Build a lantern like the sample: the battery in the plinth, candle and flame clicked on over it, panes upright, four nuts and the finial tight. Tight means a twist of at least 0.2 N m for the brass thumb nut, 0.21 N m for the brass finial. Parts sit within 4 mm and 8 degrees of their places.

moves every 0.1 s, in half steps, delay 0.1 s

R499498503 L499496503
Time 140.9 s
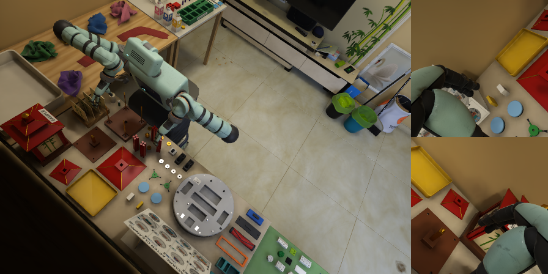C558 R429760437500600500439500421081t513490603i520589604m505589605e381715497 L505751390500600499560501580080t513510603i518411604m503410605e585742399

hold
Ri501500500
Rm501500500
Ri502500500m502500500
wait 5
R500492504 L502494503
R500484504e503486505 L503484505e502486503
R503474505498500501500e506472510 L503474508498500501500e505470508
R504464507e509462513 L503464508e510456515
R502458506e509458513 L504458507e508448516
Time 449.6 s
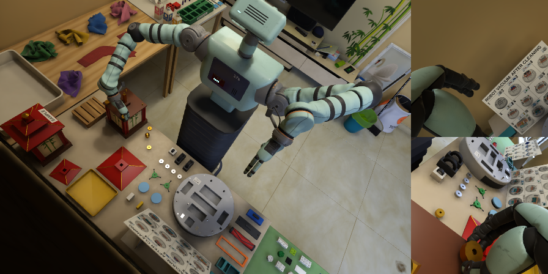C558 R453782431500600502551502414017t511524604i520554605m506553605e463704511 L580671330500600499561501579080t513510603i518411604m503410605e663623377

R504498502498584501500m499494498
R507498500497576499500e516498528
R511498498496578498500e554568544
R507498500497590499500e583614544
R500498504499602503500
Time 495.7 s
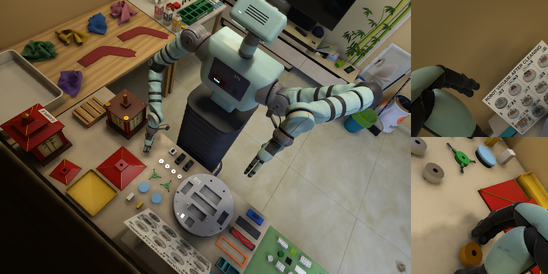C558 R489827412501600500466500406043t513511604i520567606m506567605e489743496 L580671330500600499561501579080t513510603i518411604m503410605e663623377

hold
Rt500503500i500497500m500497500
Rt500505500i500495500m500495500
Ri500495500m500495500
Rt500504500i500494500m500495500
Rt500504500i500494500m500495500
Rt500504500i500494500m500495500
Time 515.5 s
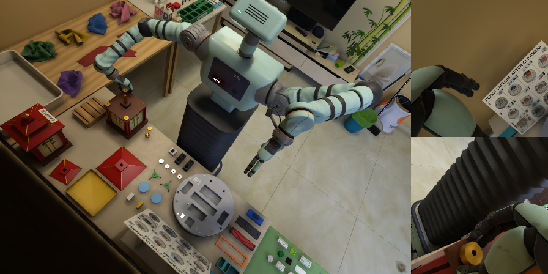C558 R448781475500600500599500484029t512518604i520559605m505560606e472709522 L580671330500600499561501579080t513510603i518411604m503410605e663623377

Rt500504500i500495500m500494500
Rt500504500i500495500m500494500
Rt500499500i500495500m500494500
Rm500499499
Rt501505499i499498499m500497498
Rt501512497i499497498m500495497
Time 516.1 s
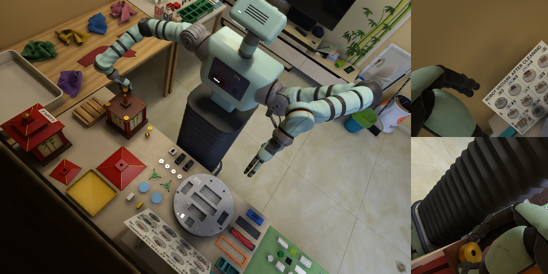C558 R448781475500600500599500484020t513521604i520553605m506554605e472709522 L580671330500600499561501579080t513510603i518411604m503410605e663623377

Rt502516496i499495498m499493497
R500498500500508500500t501514497
R500498500500542500500
R503498501500580500500t501512497i499494499
R503498501498596501500
R500498500498600501500
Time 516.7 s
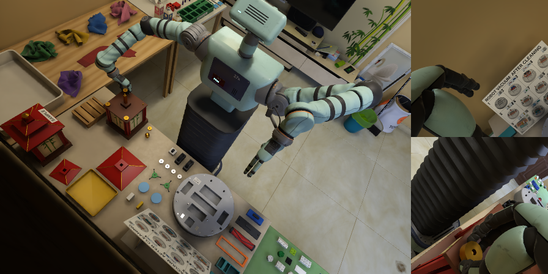C558 R448782475500600500589500454018t513523604i520553605m505553605e475709527 L580671330500600499561501579080t513510603i518411604m503410605e663623377

R500498500500600500500
R500498500500600500500
R500498500500600500500
R500498500500598500500
R498500501499594503500e525462532
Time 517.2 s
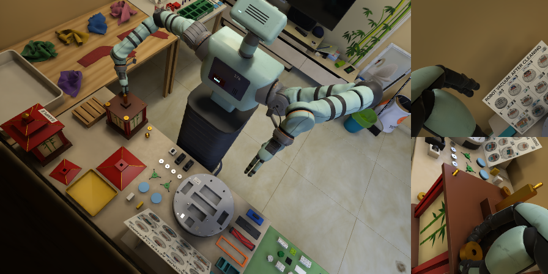C558 R448782475501600501504501400018t513523604i520553606m505554605e491703543 L580671330500600499561501579080t513510603i518411604m503410605e663623377

R502500499498588501500e541496526
R505498497497588499500e586572516
R502498499498596501500
R498498501499602503500
R498498501501602502500e609638426
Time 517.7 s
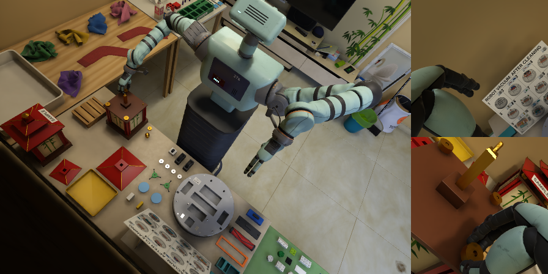C558 R448782475501600499425500434017t513523604i520553605m505554605e514722543 L580671330500600499561501579080t513510603i518411604m503410605e663623378

R498498501503602501500
R497498499503600501500
R500498500503570501500
R500498500503530501500t499512497i498494498
hold
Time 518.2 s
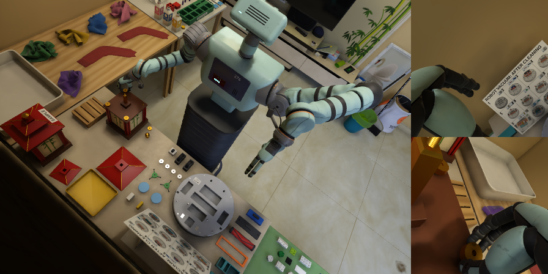C558 R448782475500600499400500507017t513523604i520553605m505554605e529745521 L580671330500600499561501579080t513510603i518411604m503410605e663623378

Rt500509497i499496498m501495498
Rt500507498i500497499m501496499
R501498502500498500500t500503499i500499499m500498499
R500498500500494500500t500500501i499500500m499500500
R500498500500492500500t500499500i499501500m499501500
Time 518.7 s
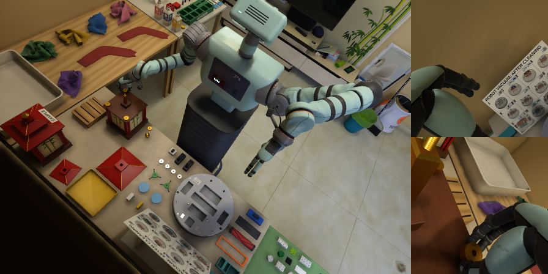C558 R448782475500600500400500507019t512522604i520553605m505554605e528745521 L580671330500600499561501579080t513510603i518411604m503410605e663623377

R501498502500490500500t500499500i500501500m500502500
R499498503500464500500t500498500i500502500m500502500
R500498500500428500500t500496500i500504500m500504500
R500498500500408500500t500494500i500507500m500506500
R499498503498404501500t500496500
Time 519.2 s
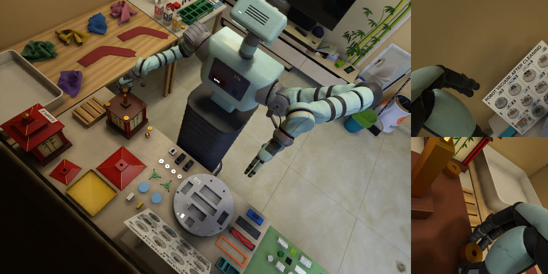C558 R448782475500600501405500467026t512519605i520557605m505558605e520731538 L580671330500600499561501579080t513510603i518411604m503410605e663623377

R500498500497402499500t500499500
R502496496498400497500
R500496500499410498500e370358500
R493496504500422500500e435446484
R494494499500424500500e481518481
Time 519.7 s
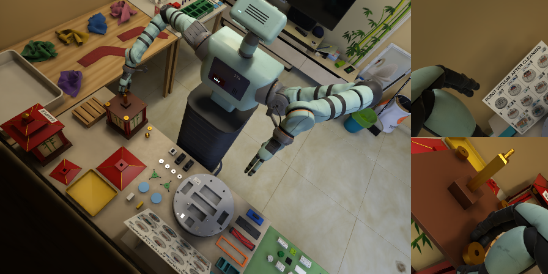C558 R449782475500600501460501408033t512516605i520562605m505562605e494700546 L580670331500600499561501579080t513510603i518411604m503410605e663623377

R502494496497414499500m501500500
R503496498497404499500
R501496497499402498500
R499496498500402500500
R499496498502402499500
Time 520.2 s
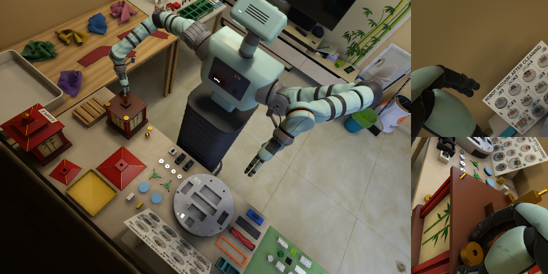C558 R448782475499600499550500413033t512516605i520562605m506562605e483707535 L580671330500600499561501579080t513510603i518411604m503410605e663623377

R501496497502402499500
R502496499503402501500
R500496500503412501500
R500494500503448501500
hold
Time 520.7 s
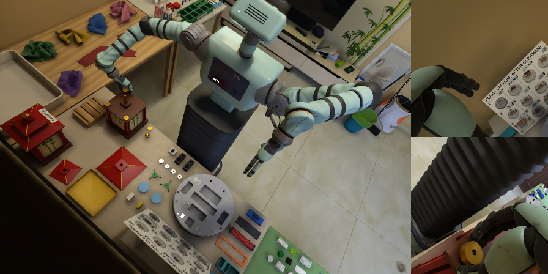C558 R448782475500600499598500481033t512516605i520562605m506562605e472709522 L580671330500600499561501579080t513510603i518411604m503410605e663623377

hold
R501498502500500500500
hold
hold
R502496499t500504500i500497500m500496500
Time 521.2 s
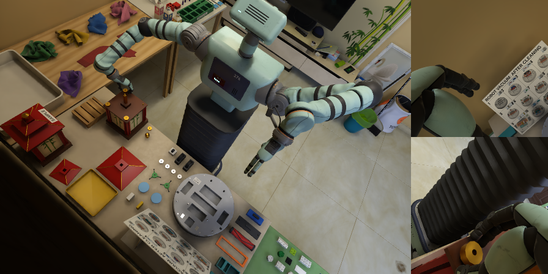C558 R448782475500600500599500484033t512516605i520562605m506562605e472709522 L580671330500600499561501579080t513510603i518411604m503410605e663623377

Rt500505500i500496500m500495500
Rt500505500i500496500m500495500
Rt500505500i500496500m500495500
Rt500504500i500496500m500495500
Rt500502500i500496500m500494500
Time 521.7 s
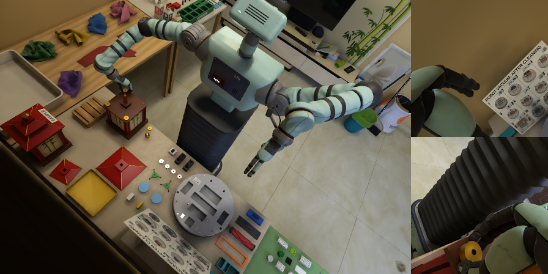C558 R448782475500600500599500484021t513522605i520556605m506555606e472709522 L580671330500600499561501579080t513510603i518411604m503410605e663623377

Rt500499500i500495500m500500499
Rt500504499i500499500m499497499
Rt501510498i500498499m499495498
Rt501514496i499496498m499493497
R500498500500508500500t501510497i499497499m500494498
R502498499500546500500t501510497i499496499
R503498501500582500500m500493498
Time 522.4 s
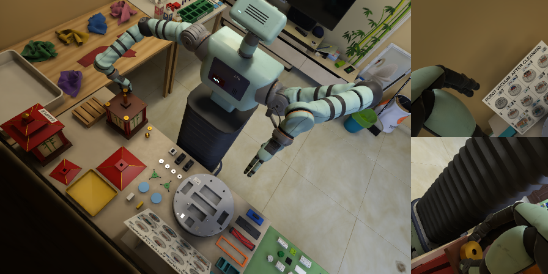C558 R448782475500600500595500468018t513524604i520555605m505555605e473709524 L580671330500600499561501579080t513510603i518411604m503410605e663623377

R503498501500596500500t500511498i499495499
R500498500500600500500t500513497i499495499
R500498500500600500500t501515496i499494498m500492497
R500498500498600501500t501514496
R500498500498600501500
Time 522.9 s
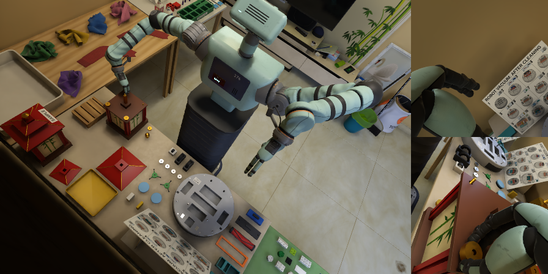C558 R448782475500600500530500405018t513524605i520554605m506555606e487706539 L580671330500600499561501579080t513510603i518411604m503410605e663623377

R500498500500596500500
R498500501500588500500
R502500499498580501500e517476520
R505498497498580501500e572554520
R501498497498588501500
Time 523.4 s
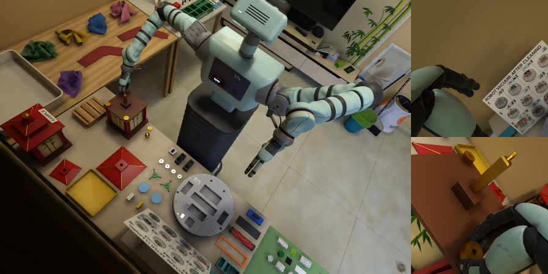C558 R448782475501600500449501414018t511524604i520553605m506555606e498704547 L580671330500600499561501579080t513510603i518411604m503410605e663623377

R498498501499598503500
R500498500501602502500
R499498498503602501500
R499498498503602501500e577622382
R499498498501578502500
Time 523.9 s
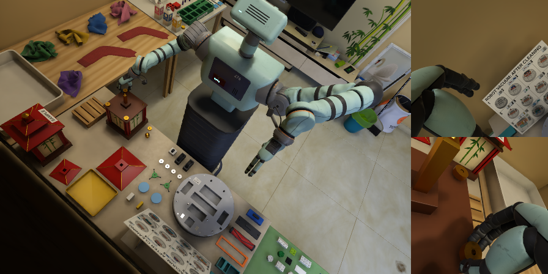C558 R448782475500600499400500492018t513524605i520554605m506554606e525740529 L580671330500600499561501579080t513510603i518411604m503410605e663623378

R499498498503536501500
R500498500503510501500
hold
hold
hold
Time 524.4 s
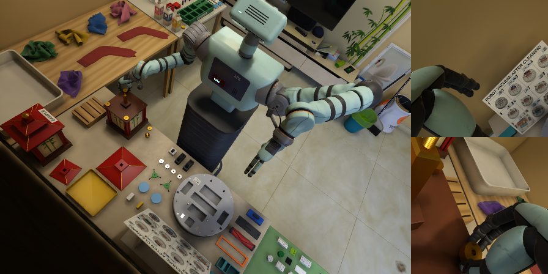C558 R448782475500600500400500508018t512524605i520554605m506554606e528745522 L580671330500600499561501579080t513510603i518411604m503410605e663623378

R500498500500496500500t501511497i499496499m499494498
R498498501500494500500t500504499i500499500m500498499
R498498501500494500500t500499500i500501500m500501500
R500498500500486500500t500499500i500501500
R500498500500454500500t500499500i500502500m500502500
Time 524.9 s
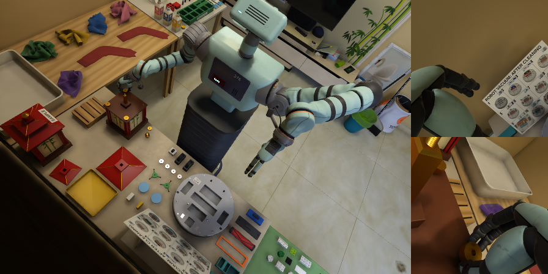C558 R448782475500600500400500501021t512522605i520555605m505556606e527743525 L580671330500600499561501579080t513510603i518411604m503410605e663623377

R498498501500420500500t500498500i500502500m500502500
R498498501500404500500t500494500i500506500m500506500
R500498500499402498500t500494499
R502498499499402498500t500496499
R503496498497402499500t500499500
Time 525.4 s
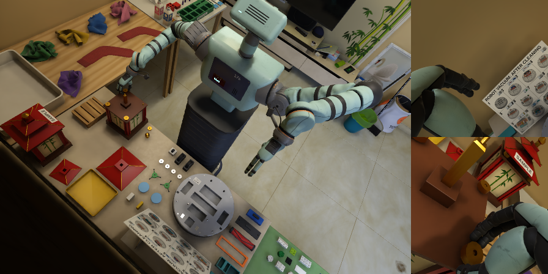C558 R449782475500600501435500424033t513516604i520561605m505562606e505712546 L580670331500600499561501579080t513510603i518411604m503410605e663623377

R498496501499416498500e372362485
R490496504500434500500i500501500e445458481
R494494499500434500500t500501500e494528487
R503494498497420499500
R504496500497408499500
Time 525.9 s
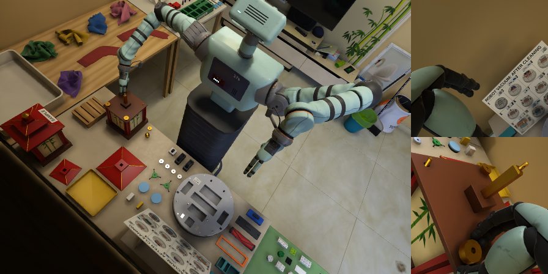C558 R448782475499600500504500400033t513516604i520562605m505562606e489702543 L580671330500600499561501579080t513510603i518411604m503410605e663623377

R502496499499404498500
R499496498502402499500
R498498497503402501500
R501498497503402501500
R502496499503402501500
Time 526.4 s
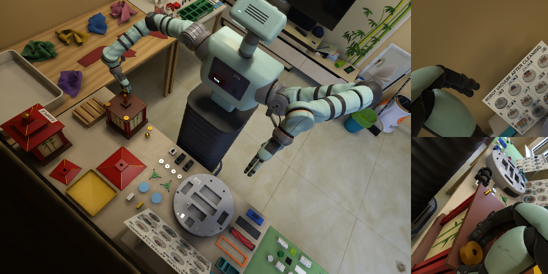C558 R448782475500600499582499443033t513516604i520562605m505562606e477708529 L580671330500600499561501579080t513510603i518411604m503410605e663623377

R501496502503408501500
R501496502503444501500
R501496502503480501500
R501496502
hold
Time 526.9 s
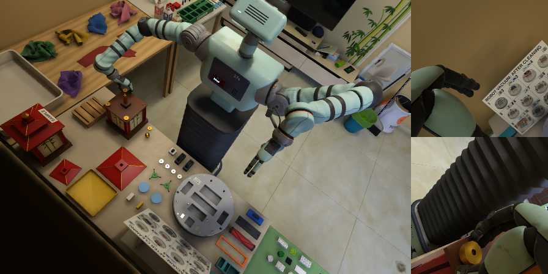C558 R448782475500600499599500484033t513516604i520562605m505562606e471708522 L580671330500600499561501579080t513510603i518411604m503410605e663623377

Rt500503500i500498500m500496499
Rt500505500i500496500m500494499
hold
Rt500504500i500496500m500495500
Rt500504500i500496500m500496500
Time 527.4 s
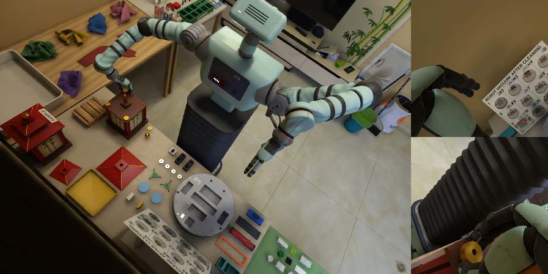C558 R448782475500600500599500484024t513521604i520559605m505557605e471708522 L580671330500600499561501579080t513510603i518411604m503410605e663623377

Rt500504500i500496500m500501500
Rt500499500i500496500m500501500
Rt500502499i499500500m500498499
Rt501507498i500498499m500495499
Rt501508498
Rt501508498i500496499m500495499
Rt500508498
Ri499496499
Rt500509498m500495498
R503498501500508500500
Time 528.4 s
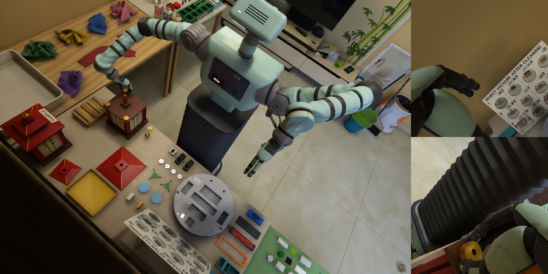C558 R448782475500600500599500484019t513524604i520555605m506555605e471708522 L580671330500600499561501579080t513510603i518411604m503410605e663623377

R502498499500542500500t501509498
R502498499500580500500t501510498m499495498
R503498501500596500500i499495499m499495498
R504498502500600500500t503512497
R503498501500600500500i499495499
